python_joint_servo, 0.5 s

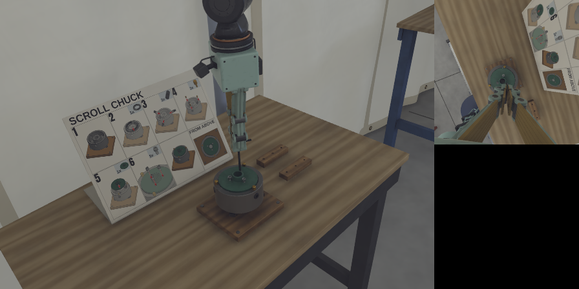R joints 60 34 112 1 34 149, 383 -599 1064, 0 1 -100, -48 -88 -1, 4. Torso joints 223. Camera 922 -4 1597, -52 -65 -56, -75 66 -8
arm.servo_j([1.042, 0.586, 1.962, 0.010, 0.599, 2.594])
arm.gripper.move(0.004)
torso.move(0.223)

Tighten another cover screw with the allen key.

arm.servo_j([1.040, 0.572, 1.956, 0.002, 0.611, 2.372])
arm.gripper.move(0.000)
